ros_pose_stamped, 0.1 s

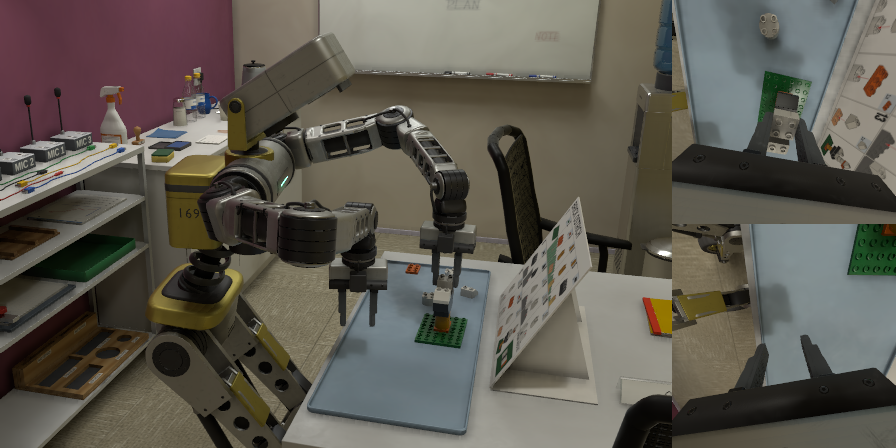R 291 -172 87, 0 0 -100, 100 9 0, 46. L 463 -26 119, 0 0 -100, 99 -16 0, 31. Base. Camera 411 -1484 742, -12 94 -33, 99 13 1
right_pose: {position: {x: 0.2908, y: -0.1722, z: 0.0869}, orientation: {x: 0.674, y: 0.739, z: 0.001, w: 0.002}}
right_gripper: {position: 0.0458}
left_pose: {position: {x: 0.4626, y: -0.0260, z: 0.1186}, orientation: {x: 0.761, y: 0.649, z: 0.002, w: 0.001}}
left_gripper: {position: 0.0308}
base: {forward: 0.0000, left: 0.0000, turn_left: 0.000}

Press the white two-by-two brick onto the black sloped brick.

right_pose: {position: {x: 0.2908, y: -0.1721, z: 0.0869}, orientation: {x: 0.674, y: 0.739, z: 0.001, w: 0.002}}
left_pose: {position: {x: 0.4625, y: -0.0253, z: 0.1184}, orientation: {x: 0.762, y: 0.648, z: 0.002, w: 0.002}}
left_gripper: {position: 0.0000}
base: {forward: 0.0001, left: -0.0001, turn_left: 0.000}
